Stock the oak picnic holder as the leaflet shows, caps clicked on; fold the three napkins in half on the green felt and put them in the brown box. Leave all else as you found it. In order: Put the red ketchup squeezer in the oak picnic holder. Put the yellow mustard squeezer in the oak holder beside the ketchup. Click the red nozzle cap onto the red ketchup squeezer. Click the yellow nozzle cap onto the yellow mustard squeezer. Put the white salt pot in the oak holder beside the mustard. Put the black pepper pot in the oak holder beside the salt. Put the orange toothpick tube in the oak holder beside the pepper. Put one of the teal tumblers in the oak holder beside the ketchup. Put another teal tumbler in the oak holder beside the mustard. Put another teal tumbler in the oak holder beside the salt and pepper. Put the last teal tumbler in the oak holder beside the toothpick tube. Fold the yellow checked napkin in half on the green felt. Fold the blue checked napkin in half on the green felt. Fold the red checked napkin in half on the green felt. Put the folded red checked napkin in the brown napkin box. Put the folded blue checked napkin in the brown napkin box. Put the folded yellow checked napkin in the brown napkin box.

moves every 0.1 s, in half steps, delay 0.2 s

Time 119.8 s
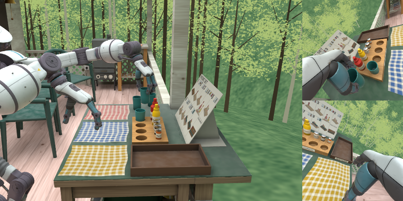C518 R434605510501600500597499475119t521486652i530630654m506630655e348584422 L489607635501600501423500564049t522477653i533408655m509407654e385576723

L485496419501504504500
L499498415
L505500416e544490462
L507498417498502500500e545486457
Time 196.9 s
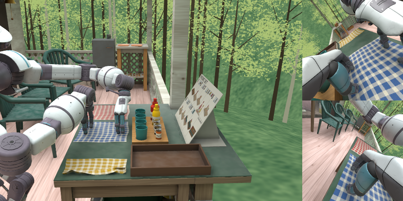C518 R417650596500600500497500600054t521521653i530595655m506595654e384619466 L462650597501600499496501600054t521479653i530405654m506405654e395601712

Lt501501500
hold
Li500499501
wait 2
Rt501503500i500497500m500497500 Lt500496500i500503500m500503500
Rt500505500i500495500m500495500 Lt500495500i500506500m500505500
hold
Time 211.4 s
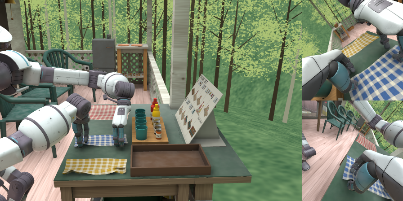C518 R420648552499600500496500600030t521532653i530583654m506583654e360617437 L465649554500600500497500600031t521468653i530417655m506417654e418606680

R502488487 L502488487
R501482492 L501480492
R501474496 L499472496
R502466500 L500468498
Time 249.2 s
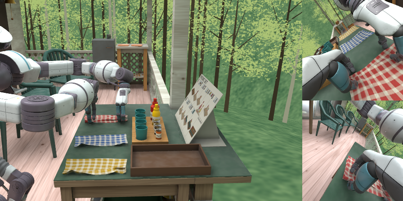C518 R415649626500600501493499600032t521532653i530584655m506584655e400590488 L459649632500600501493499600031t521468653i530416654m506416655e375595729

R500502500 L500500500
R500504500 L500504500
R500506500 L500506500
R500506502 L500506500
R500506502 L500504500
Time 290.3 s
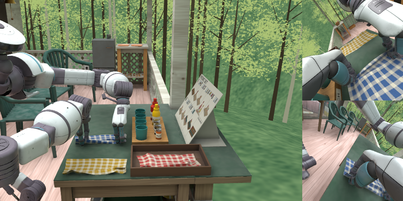C518 R420650558500600501493499600000t521545654i530564655m506562655e395601423 L464650561500600501493499600000t520448653i529440654m505439654e421606690

Rt504533486i498478490m501490494
Rt504532487
Ri498480491
hold
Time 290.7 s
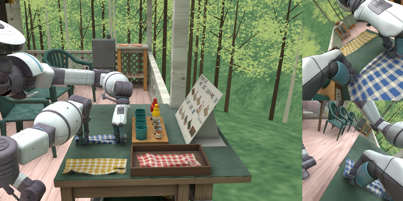C518 R420650558500600501493499600000t521546654i531561655m506560654e395601423 L464650561500600501493499600000t519448653i530439654m505439654e421606690

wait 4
R500502502 L502504502
R500498502 L502500502
R500494502 L503496504
R500488502 L501488504
R498480502 L499482504
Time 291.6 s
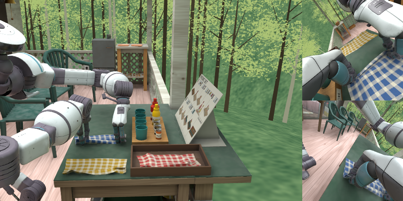C518 R420650558500600501493499600000t520546654i531562655m506560653e396601423 L464649562500600501493499600000t518447652i530439654m505441654e421605690

R498476502 L498478502
R500476502 L500478502
R501478504 L501478504
R501482504 L501480504
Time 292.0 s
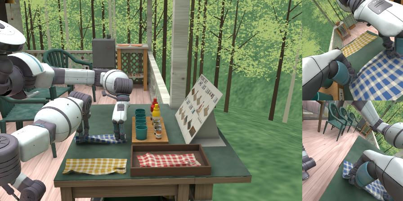C518 R420645559500600501493499600000t521546654i531562655m506559653e396599423 L464645562500600501493499600000t519447652i530439654m505441654e421604690

R500484502 L500484502
R500488502 L500488502t503502501i500497500m501495501
R500494502 Lt502502501i500496500m500494501
R500498500 L500498500t502503500
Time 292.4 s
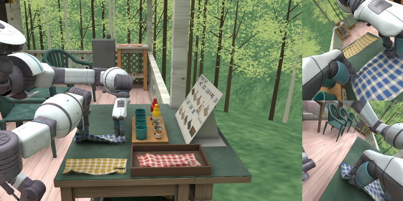C518 R420641559500600501493499600000t521546654i531562655m506559653e397597424 L464641563500600501493499600000t519447653i530438655m505440654e421603691

Lt502496498i500503498m500500499
Lt502493497i500505498
Lt501497500i500502500m500501500
Lt501498500
hold
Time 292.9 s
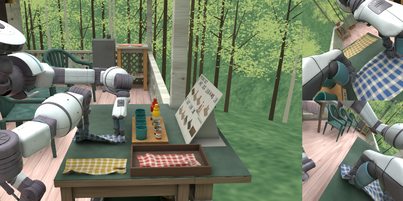C518 R420641559500600501493499600000t521546654i531562655m506559653e397597424 L464641563500600501493499600000t520448652i530435655m505436654e421603691

Lt501499499i500501499
hold
Li500501499
Li500501500
L500500498t501506501i500494501m500493500
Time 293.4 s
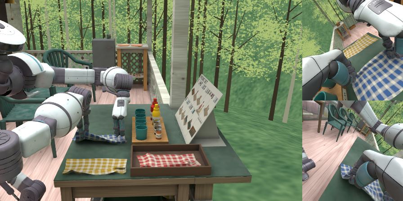C518 R420641559500600501493499600000t521546654i531562655m506559653e397597424 L464641563500600501493499600000t519449652i531435654m505436655e421603691

R500498500 L499500496t501516501i501489500m500488500
R500496500 L497502492t501521500i500486499m501484500
R500496500 L494504491t501516500i500483500m501486500
R500496500 L494506489m500489500
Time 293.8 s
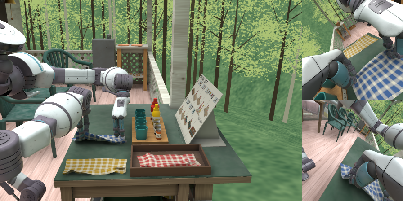C518 R420641559500600501493499600000t521546654i531562655m506559653e397597424 L464641562500600501493499600017t521462653i531425654m505425654e422603690

R500494500 L494506487i499494500
L494506489i499499500m500497500
R500496500 L497506492
L497506496
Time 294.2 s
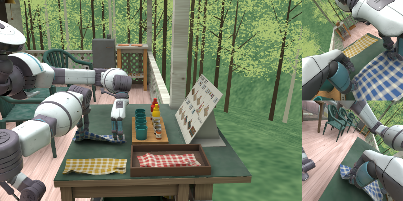C518 R420640559500600501493499600000t521546654i531562655m506559653e397596424 L462642560500600501493499600036t521471653i530414654m506414654e423604689

Lt500499500
L500502500
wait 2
L500504500
L500508500
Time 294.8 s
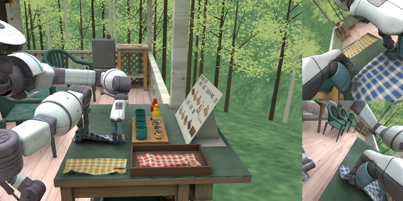C518 R420639559500600501493499600000t521546654i531562655m506559653e397596424 L462643559500600501493499600036t521470653i530414655m506414654e423604688

L500512500
L500516500
L500518500
L500516500
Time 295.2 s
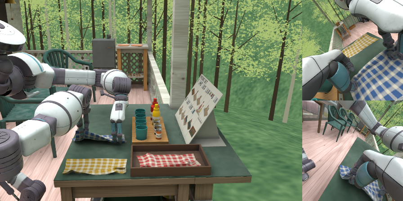C518 R420639559500600501493499600000t521546654i531562655m506559653e397596424 L462645559500600501493499600036t521470653i530414655m506414654e423605689

L500512500
L500510500
Le500494502
hold
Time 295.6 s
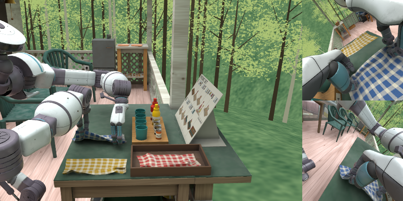C518 R420639559500600501493499600000t521546654i531562655m506559653e397596424 L462648559500600501493499600036t521470653i530414655m506414654e422607689

hold
hold
hold
L500502500
L500504500
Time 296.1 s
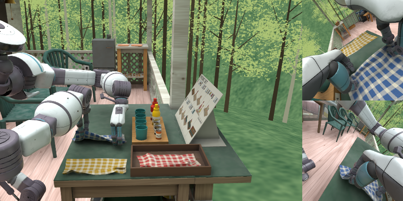C518 R420639559500600501493499600000t521546654i531562655m506559653e397596424 L462649559500600501493499600036t521470653i530414655m506414654e422606689

L500506500
L500506500
L500506500
L500504500
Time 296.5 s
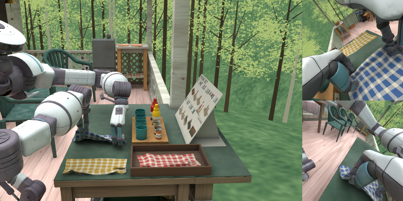C518 R420639559500600501493499600000t521546654i531562655m506559653e397596424 L462650559500600501493499600036t521470653i530414655m506414654e422606689

L500506500
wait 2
Lt500499500i500501500m500501500
L499506504500500500500t500496500i500505500m500505500
L499506506
L499506508498500500500t500496500m500505500
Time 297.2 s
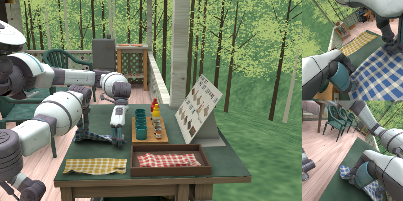C518 R420639559500600501493499600000t521546654i531562655m506559653e397596424 L462650559500600500493500600035t521470653i530414654m506414654e422606689

L499506508t500497500i500506500m500505500
L499506508t500497500i500505500m500505500
L499504508t500498501i500505500m500505500
L499506508500500500500t500498501i500506500m500505500
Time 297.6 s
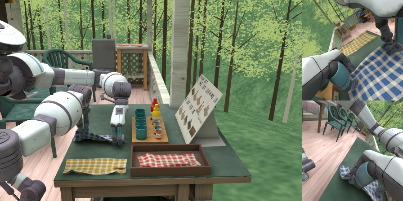C518 R420639559500600501493499600000t521546654i531562655m506559653e397596424 L462650560500600499493501600023t521464653i530420655m506421654e420606691

L499506508t500497500i500506500m500505500
L499506508t500496500i500506500m500505500
L499506508t500497500i500507499m500505500
Lt500497500i500507499m500505500
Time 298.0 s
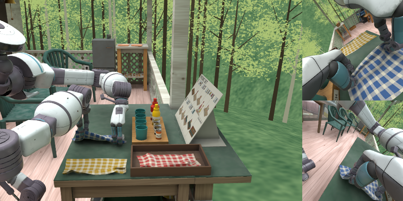C518 R420639559500600501493499600000t521546654i531562655m506559653e397596424 L462650562500600498493502600012t522459653i530426655m506427655e419606692

L499506504t500496501i500507500m500505500
Lt500497500m500505500
Lt500496500i500506499m500505500
Lt500494500i500506499m500506500
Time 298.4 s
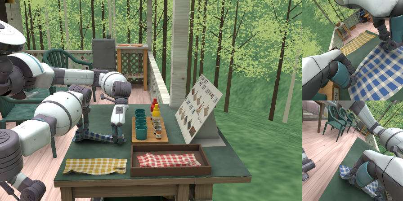C518 R420639559500600501493499600000t521546654i531562655m506559653e397596424 L462650563500600499492501600001t522455653i530433655m506433655e419606692

hold
hold
L500506500t500486495i499512496m500505497
Lt502475490i499519492m501508495
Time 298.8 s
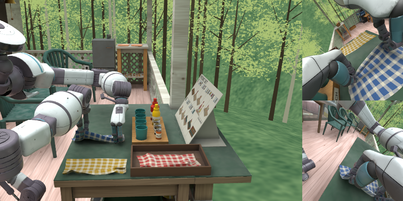C518 R420639559500600501493499600000t521546654i531562655m506559653e397596424 L462650563500600499492501600000t522453655i530434656m506438655e419606692

Lt503467486i498525489m501510494
hold
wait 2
R500498500e500490498 L498502500
R500494502 L498498500
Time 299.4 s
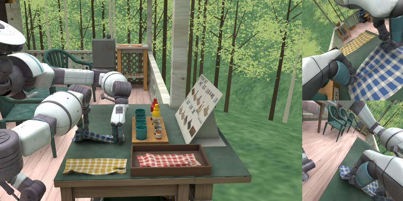C518 R420639559500600501493499600000t521546654i531562655m506559653e397596424 L462650563500600499492501600000t522453654i531435656m506442653e419606692

R500490502 L500490502
R500488502 L500480502
R500486502 L500472502502500500500
R500482502 L500468500
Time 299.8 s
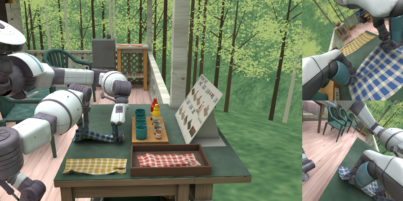C518 R420637560500600501493499600000t521546654i531562655m506559653e398594424 L462648563500600499493501600000t522453654i531435656m506442653e419605693

R500478502 L502464500502502500500
R500476502 L502460502
R499476504 L503458504502500500500
R499476504 L501458504
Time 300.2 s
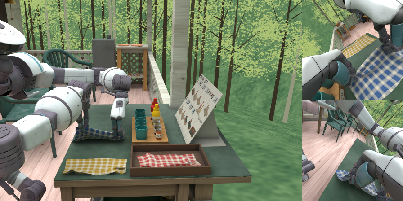C518 R420633560500600501493499600000t521546654i531562655m506559653e398592424 L462640563500600500493500600000t522453654i531435656m506442653e420602692

R500476502 L501458504
R500476502 L501460506
R500478502 L503464504e506482497
R500480502 L503466504e506482497
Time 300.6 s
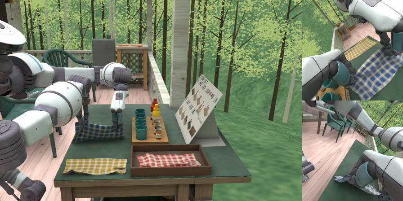C518 R420628561500600501493499600000t521546654i531562655m506559653e399589425 L462631564500600501493499600000t522453654i531435656m506442653e421600692

R500484502 L503472504e502488502
R500488502e502486502 L502480502
R500492502 L500486502
R500494502 L500490502
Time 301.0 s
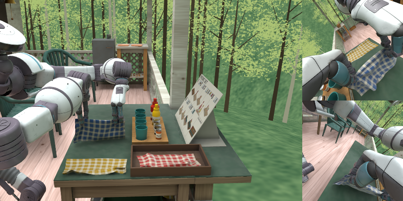C518 R420624561500600501493499600000t521546654i531562655m506559653e400587426 L463625565500600501493499600000t522453654i531435656m506442653e422597692

hold
hold
hold
hold
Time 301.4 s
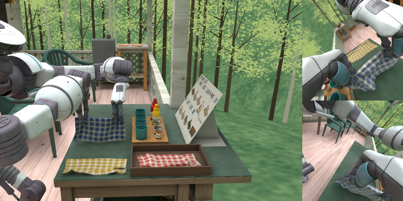C518 R420623561500600501493499600000t521546654i531562655m506559653e400586426 L463624565500600501493499600000t522453654i531435656m506442653e422596692

hold
hold
hold
hold
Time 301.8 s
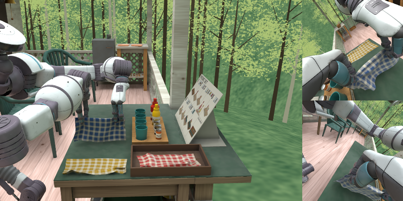C518 R420623561500600501493499600000t521546654i531562655m506559653e400586426 L463624565500600501493499600000t522453654i531435656m506442653e422596692

hold
hold
hold
hold
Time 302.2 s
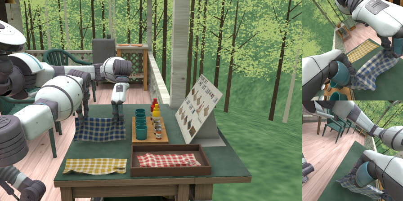C518 R420623561500600501493499600000t521546654i531562655m506559653e400586426 L463624565500600501493499600000t522453654i531435656m506442653e422596692

hold
hold
R500496498 L500496498
R501490494 L501490494
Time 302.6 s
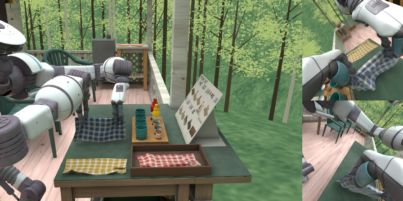C518 R420623561500600501493499600000t521546654i531562655m506559653e400586426 L463624565500600501493499600000t522453654i531435656m506442653e422596692

R503484491 L503484491
R502478487 L502478489
R503470485 L503470485
R503464481 L505464481
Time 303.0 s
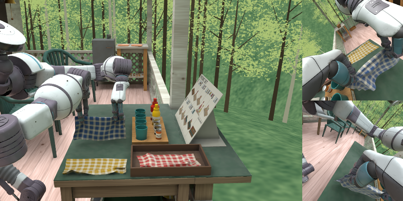C518 R420620560500600501493499600000t521546654i531562655m506559653e399585425 L463620564500600501493499600000t522453654i531435656m506442653e423596690

R506460475 L506460475
R506458468e483478483 L506458468
R510462455e473480472 L510462455
R514470445 L514470445
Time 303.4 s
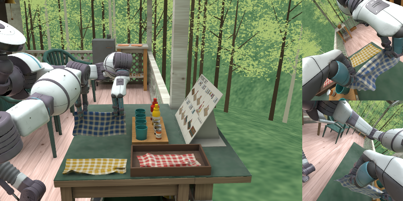C518 R421612555500600501493499600000t521546654i531562655m506559653e396581421 L464612558500600501493499600000t522453654i531435656m506442653e429594684

R515480438 L517482438
R519490436 L519490436e540492442
R521494437 L521492435e537490445
R523492439 L523492439
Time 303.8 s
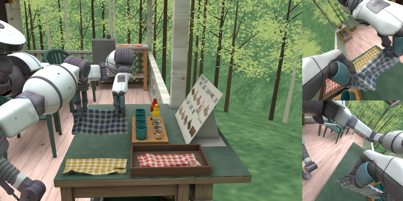C518 R425607542500600502493498600000t521546654i531562655m506559653e388581414 L468607546500600501493499600000t522453654i531435656m506442653e438592672

R530492444 L530492444
R542496450e483500487 L540494450
R552498460e498498498 L552496460
R560496471e509500506 L560498471
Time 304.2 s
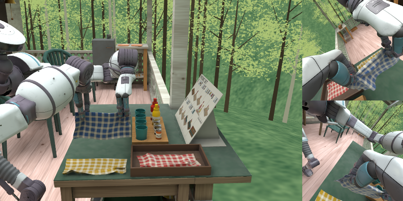C518 R431606529500600502493498600000t521546654i531562655m506559653e382582409 L474605533500600501493499600000t522453654i531435656m506442653e445591659

R564498482e521500516 L564498482
R566500492e529500523 L566500492
R567502500e534498528 L567500498
R567502502e531498527 L567500502
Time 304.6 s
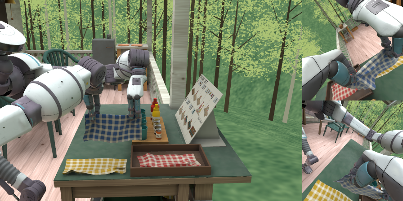C518 R445605525500600502493498600000t521546654i531562655m506559653e386583412 L488605529499600501493499600000t522453654i531435656m506442653e449590651

R566502504e534498530 L566502504
R566502504e537498534 L566502504
R568502504e532498531 L565502502
R568502504e532496533 L567500502
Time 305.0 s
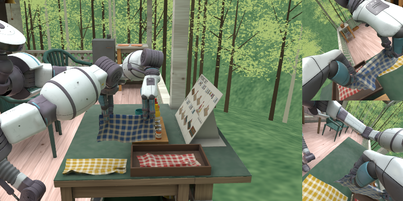C518 R459605526499600501493499600000t521546654i531562655m506559653e394583419 L502605529499600500493500600000t522453654i531435656m506442653e451590645

R568502504 L568500504
R566502504 L566500504
R566502504 L568500504
R565500502e531492539 L567500502e511482459
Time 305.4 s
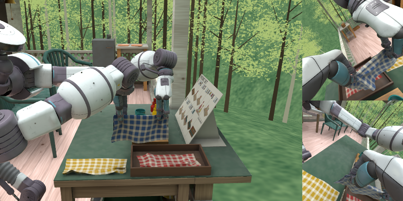C518 R474606526499600502493498600000t521546654i531562655m506559653e401582427 L517606530499600500493500600000t522453654i531435656m506442653e453589638

R567500502e532488541 L565500502
R566502504e530490541 L566502504
R560508505 L562508503
R554514504 L553512503
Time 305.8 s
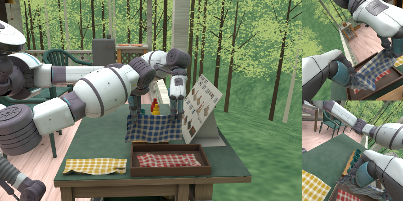C518 R488606527499600502493498600000t521546654i531562655m506559653e408581436 L531606531499600500493500600000t522453654i531435656m506442653e455585628

R541522503 L539522503
R525528504 L525528504
R513528504 L513530504
R507526503 L507524503
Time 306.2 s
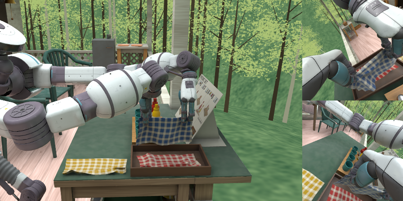C518 R498610528499600502493498600000t521546654i531562655m506559653e413583443 L541611532499600500493500600000t522453654i531435656m506442653e457585621

R502520502 L502516502
R500512502 L500510500
L500506500
R500500500
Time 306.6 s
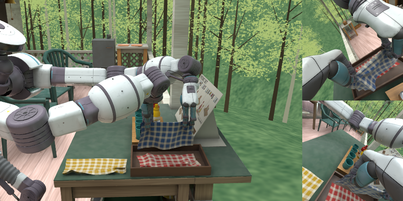C518 R499615528500600501493499600000t521546654i531562655m506559653e413585443 L541615532500600500493500600000t522453654i531435656m506442653e456588621

hold
hold
hold
hold
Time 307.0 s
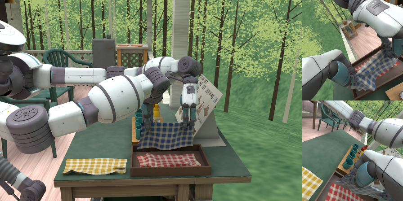C518 R499615528500600501493499600000t521546654i531562655m506559653e413585443 L542615532500600500493500600000t522453654i531435656m506442653e456588621

hold
hold
hold
hold
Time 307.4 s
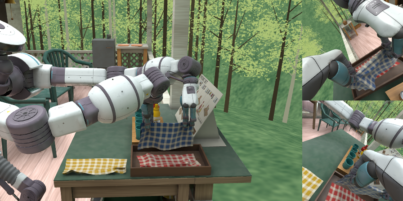C518 R499615528500600501493499600000t521546654i531562655m506559653e413585443 L541615532500600500493500600000t522453654i531435656m506442653e456588621

L500500500502500498500
R500502500 L500502498501500496500
L498502498501500494500
R500504500 L498504498501500492500
R500506500 L499506496500500488500
R500506498 L499508496500500488500
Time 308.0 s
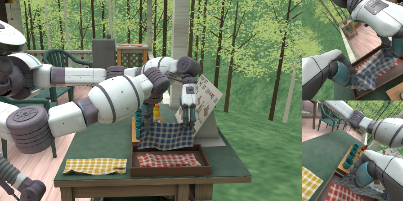C518 R499615528500600501493499600000t521546654i531562655m506559653e413585443 L541615532504600501493499600000t522453654i531435656m506442653e456588623

R500506498e497496496 L499506496501500486500e496502523
R500506498 L497504496501500486500
R500504498 L497502496500500488500
R500504500 L498506498500500490500
